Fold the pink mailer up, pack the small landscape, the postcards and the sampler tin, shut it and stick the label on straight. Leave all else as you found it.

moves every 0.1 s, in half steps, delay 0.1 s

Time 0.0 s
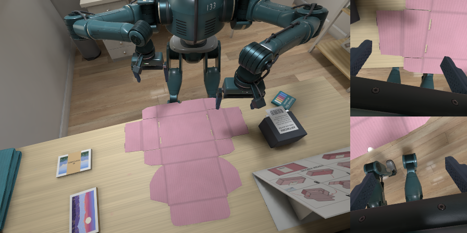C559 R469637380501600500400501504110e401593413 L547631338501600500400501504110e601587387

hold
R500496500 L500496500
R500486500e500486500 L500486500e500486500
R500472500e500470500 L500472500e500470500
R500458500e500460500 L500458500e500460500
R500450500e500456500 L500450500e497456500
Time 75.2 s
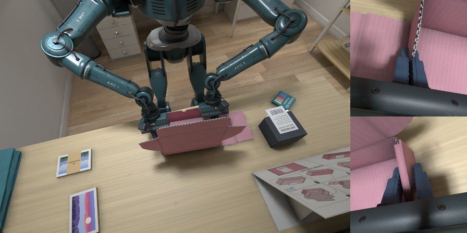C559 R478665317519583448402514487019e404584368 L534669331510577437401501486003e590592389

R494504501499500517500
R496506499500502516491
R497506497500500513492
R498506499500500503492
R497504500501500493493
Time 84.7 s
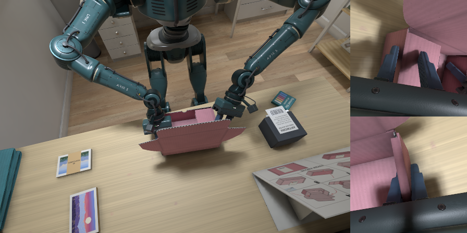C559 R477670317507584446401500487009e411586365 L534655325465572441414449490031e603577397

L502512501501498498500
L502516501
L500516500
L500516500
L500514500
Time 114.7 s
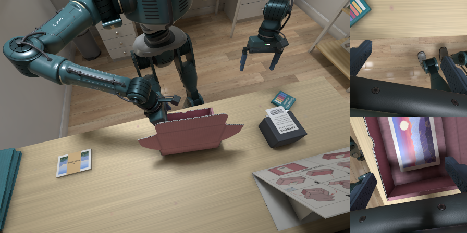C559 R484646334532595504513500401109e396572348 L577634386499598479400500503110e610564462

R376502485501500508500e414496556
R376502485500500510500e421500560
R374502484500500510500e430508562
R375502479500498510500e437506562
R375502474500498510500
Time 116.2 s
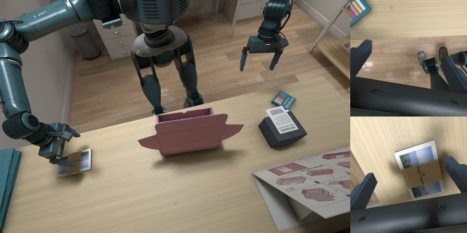C559 R391655307511599502514501401109e365576373 L577634386500598479400500503110e610563462

R468528482
hold
R500500500499500502500
R500500500
R500510497500496500496
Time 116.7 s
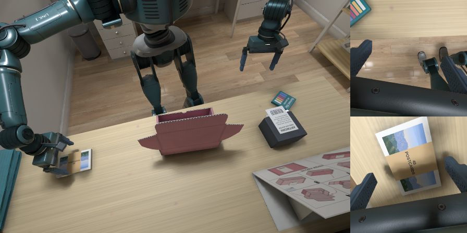C559 R385660304509600501515500401109e366576371 L577634386500598479400500503110e610563462

R498534496500488500500
R498554496500486500500
R497560497500490500500
R498546499
R500524500
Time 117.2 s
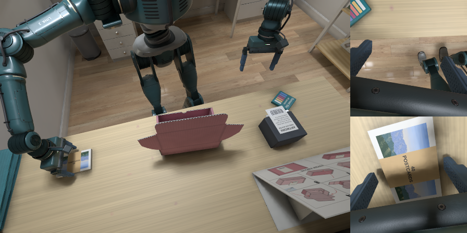C559 R385670303509600502522500403105e370579367 L577634386500598479400500503110e610563462

hold
hold
R500500500500500500460
R500500500500500500460
R500500500500500500460
R500500500500500500460
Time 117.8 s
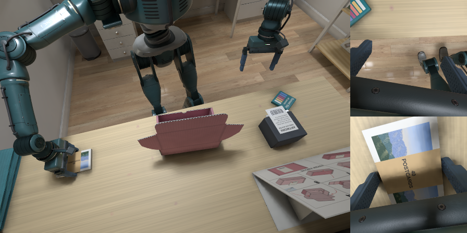C559 R385673303509600502523500403096e371580366 L577634386500598479400500503110e610563462

R500500500500500500490
R500500500500500500490
R500500500500500500490
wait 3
R500498500
R500478500
R501454498
R507436503
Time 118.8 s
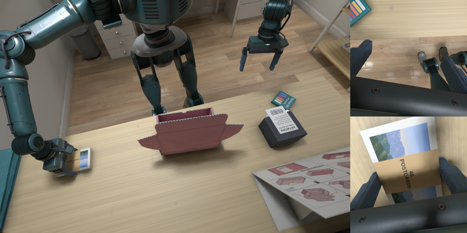C559 R385670303509600502523500403089e370579367 L577634386500598479400500503110e610563462

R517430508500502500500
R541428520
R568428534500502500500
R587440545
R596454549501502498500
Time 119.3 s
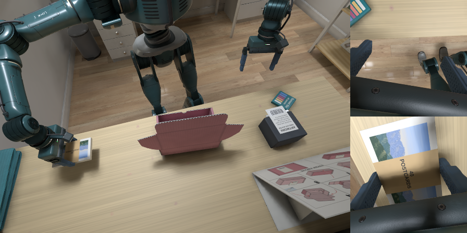C559 R398650310508600501521499402089e363575375 L577634386500598479400500503110e610563462

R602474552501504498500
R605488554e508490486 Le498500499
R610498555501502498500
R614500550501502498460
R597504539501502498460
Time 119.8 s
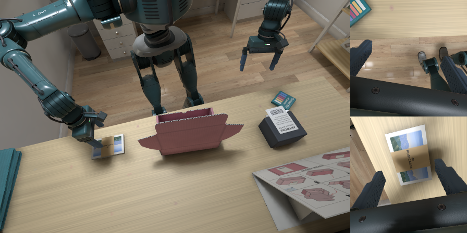C559 R423647322508600501519499402078e365574373 L577634386500598479400500503110e610563462

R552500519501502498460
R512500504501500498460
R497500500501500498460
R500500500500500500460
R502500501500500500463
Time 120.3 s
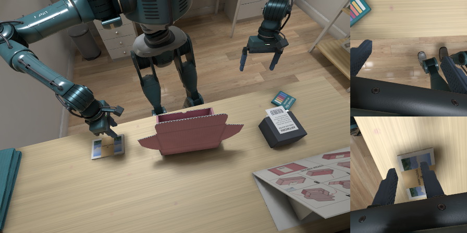C559 R433647326508600501518500402028e369573368 L577634386500598479400500503110e610563462

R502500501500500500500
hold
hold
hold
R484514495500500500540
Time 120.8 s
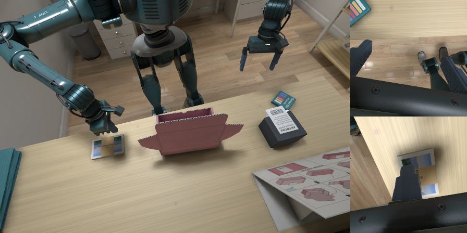C559 R433647326508600501518500402000e369573368 L577634386500598479400500503110e610563462

R468528489500500500540
R460536486500500500540
R462536487500500500540
R462534487500500500540
R460534489500500500540
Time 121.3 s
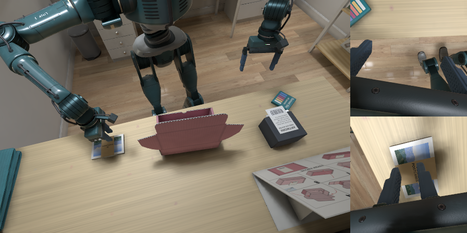C559 R423655323509600502518500402035e367575371 L577634386499598479400500503110e610563462

R462534487500500500540
R463532488500500500540
R478520492500500500540
R491508498500500500540
R500500500500500500539
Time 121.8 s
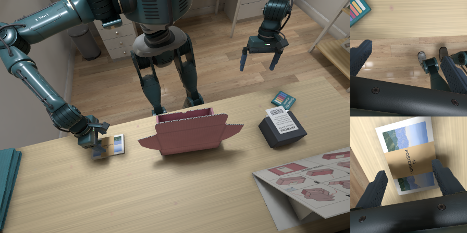C559 R416662321509600502518500402076e366576372 L577634386500598479400500503110e610563462

hold
hold
hold
R505524497499498502500
R507550495499498502496
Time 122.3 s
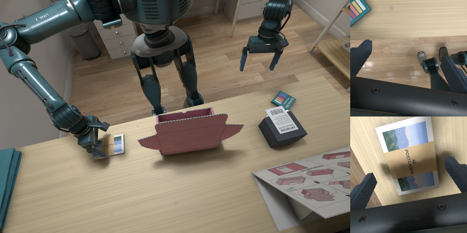C559 R416662321509600502518500402110e366576372 L577634386500598479400500503110e610563462

R505560497
R501550498
R500530500
hold
hold
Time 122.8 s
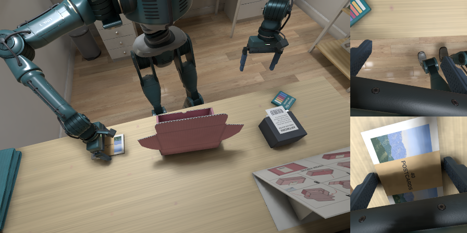C559 R417674320508600502519500402106e370579367 L577634386500598479400500503110e610563462

R500500500500500500460
R500500500500500500460
R500500500500500500460
R500500500498500499460
R500500500500500500490
R500500500500500500490
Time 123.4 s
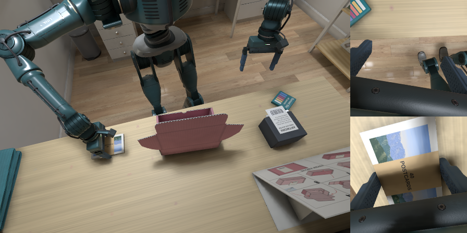C559 R417674320508600501519500402090e370579367 L577634386500598479400500503110e610563462

R500500500500500500490
hold
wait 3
R498476499
R500450500e485484516
R506432502498502499500e481482521
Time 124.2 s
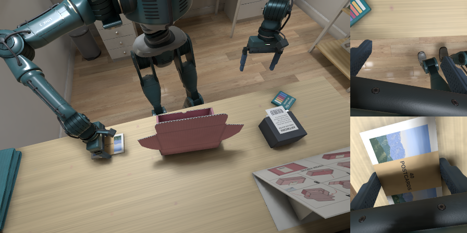C559 R417672320508600502519500402089e369579367 L577634386500598479400500503110e610563462

R517428508e485486516
R545426521e494488508
R575426532e507484495
R595440535500502500500e523486472
R607456532e542480454
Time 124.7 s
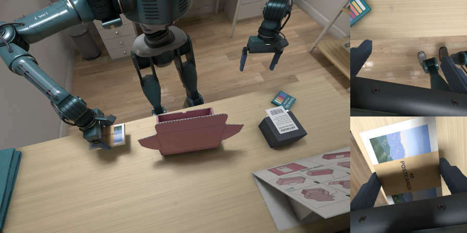C559 R426653324508600501518499402089e367574370 L577634386500598479400500503110e610563462

R615476526501502498500e559482440
R620490520501502498500
R627498518501502498500
R626500516500502500500
R626500516500504500500e605492443
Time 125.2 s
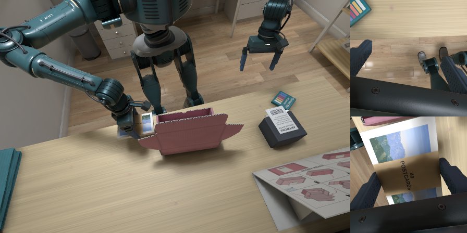C559 R457647331508600501516500401089e384571354 L577634386500598479400500503110e610563462

R627498515e614494451
R623498509e613496462
R617500504
R608500490498502499500
R596498480
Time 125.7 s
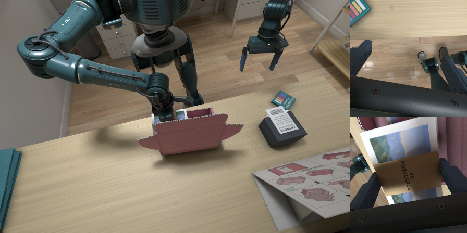C559 R494647334508600501514500401089e420571341 L577634386500598479400500503110e610564463

R557500484
R518498494
hold
hold
hold
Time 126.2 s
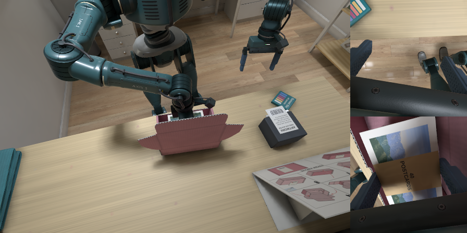C559 R504647332508600500513499401089e427572341 L577634386500598479400500503110e610564463

hold
R498524499
R500548497
R498562499e513526500
R500562500
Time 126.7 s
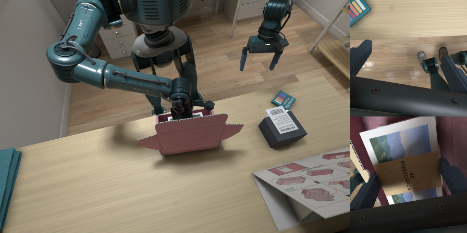C559 R504652332508600501513500401089e428575341 L577634386500598479400500503110e610564463

R500558500
R499554502
R500542500
R500532500
R501516498
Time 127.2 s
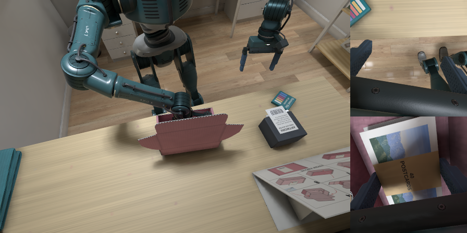C559 R504668332508600501513500401089e431583341 L577634386500598479400500503110e610563462

hold
hold
R500500500500500500500
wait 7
R500500500500500500514 L544510522503508500500
R500494500 L590520544506514499500
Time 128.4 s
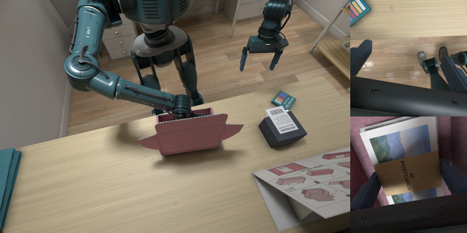C559 R504669332508600501513500401089e431584341 L578634386499598479400500504110e610563462

R500460500 L609526557506516499500
R500422500 L607524555506518499500
R490410500498506499500 L605524554507518498500
R476416501500512497500e459450500 L604526553507516498500e494516526
R452430500501524496500 L598534551505516497500e492516532
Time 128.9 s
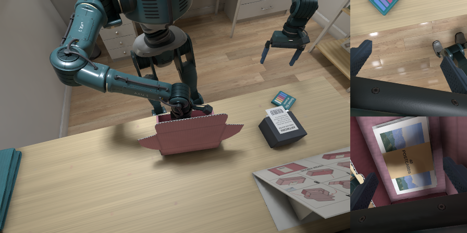C559 R501651332509600500508499400103e424574341 L609642402496599486402499521110e608572483

R426444499499536494500 L589542546505514497500
R400458499499548494500 L580552541505512497500
R386466498498554493500e380478534 L572556535504512498500
R380472499498558493500e377484547 L565564534504512498500
R380470499499560492500e377492560 L559562529503510497500
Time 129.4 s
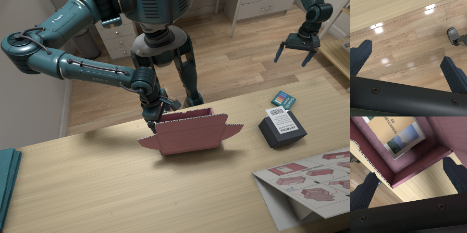C559 R478640331514599494470498405103e402568345 L628654412496599490405499532110e608574485

R380470499499560492500 L536540519
R385472500498556493500
R428484501498534496500
R474496500500512500500 L501498498501500498500
hold
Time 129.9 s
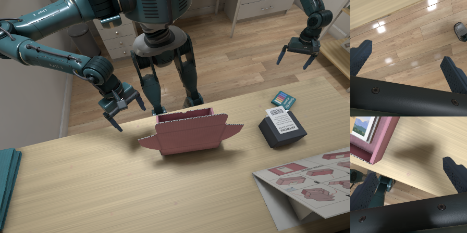C559 R453634331516598485433500426103e374569363 L634661416497600492406500535110e608575482

R501502498
hold
hold
hold
L497500500
hold
